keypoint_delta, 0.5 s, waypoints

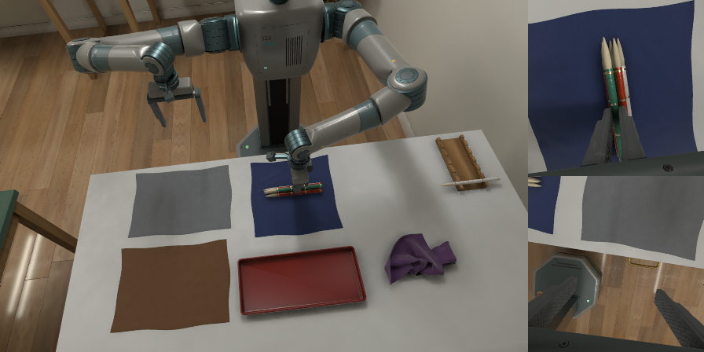R -325 862 742, 0 100 0, -99 0 -11, 128. L 58 1034 562, 0 100 0, -9 0 100, 11. Base. Camera 1934, -5 86 51, 100 6 0

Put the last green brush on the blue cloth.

R500500500500500500500500500 L501505500500501495499501504 B500500500
